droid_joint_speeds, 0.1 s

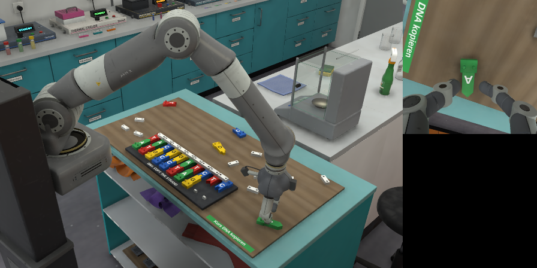R joints 50 52 -3 91 -1 41 -83, 435 -471 62, 6 1 -100, 98 20 6, 30, tips 0 -28 176, 30 125 156, 0 26 178, -30 125 157. Torso joints 880. Base. Camera -447 -903 945, 66 53 -53, 63 -78 0

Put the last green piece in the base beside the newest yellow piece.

[0.02, 0.09, 0.02, 0.00, 0.03, -0.11, 0.02, 0.80, 0.000, 0.000, 0.000, 0.000, 0.000, 0.000, 0.000, 0.000, 0.000, 0.000, 0.000, 0.000, 0.000, 0.000, 0.000, 0.00]
